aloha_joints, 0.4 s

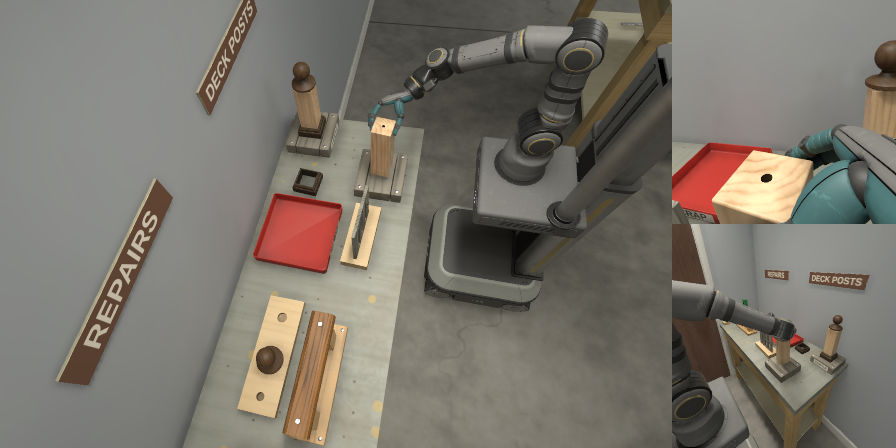R joints -5 -5 -17 125 74 43 -39, 473 77 1022, 8 76 -64, 99 -11 0, 50, tips 13 10 105, 18 72 105, 3 72 106. Torso joints 473. Base. Camera 389 792 1879, 16 -42 -89, -97 -21 -8
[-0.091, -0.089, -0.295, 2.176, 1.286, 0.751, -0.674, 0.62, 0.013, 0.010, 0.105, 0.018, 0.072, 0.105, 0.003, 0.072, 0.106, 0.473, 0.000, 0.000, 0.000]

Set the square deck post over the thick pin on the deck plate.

[-0.120, -0.266, -0.187, 2.342, 1.332, 0.366, -0.495, 0.43, 0.016, 0.046, 0.094, 0.018, 0.046, 0.100, 0.003, 0.055, 0.102, 0.473, 0.000, 0.000, 0.000]
